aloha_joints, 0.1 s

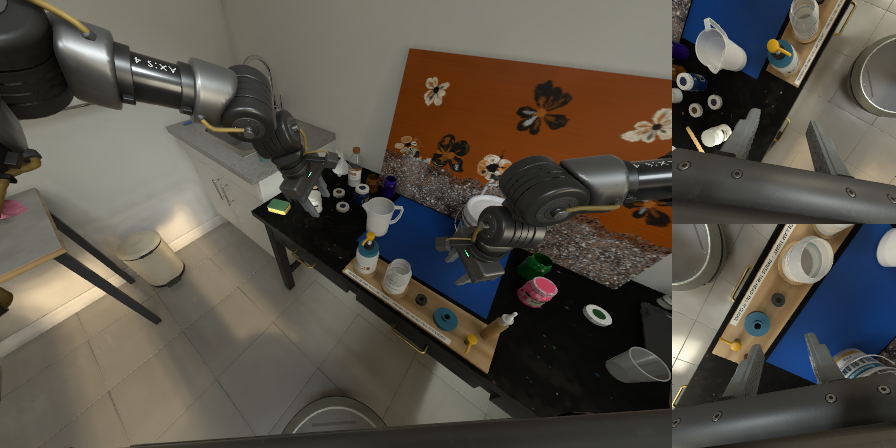R joints 110 50 -117 137 -73 -12 -102, 422 -321 263, 21 -2 -98, 97 10 20, 50. L joints 122 10 -125 95 -36 20 -116, 574 15 369, 15 -34 -93, -85 43 -29, 55. Torso joints 811. Base. Head -3 46. Camera 130 -5 748, 69 -4 -72, -5 -100 0
[2.124, 0.169, -2.185, 1.664, -0.625, 0.354, -2.019, 0.50, 1.914, 0.875, -2.037, 2.388, -1.279, -0.204, -1.780, 0.45, 0.811, 0.000, 0.000, 0.000, -0.052, 0.803]

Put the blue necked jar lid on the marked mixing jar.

[2.124, 0.172, -2.185, 1.667, -0.624, 0.352, -2.020, 0.50, 1.915, 0.871, -2.037, 2.390, -1.280, -0.203, -1.775, 0.45, 0.811, -0.005, 0.000, -0.100, -0.052, 0.803]
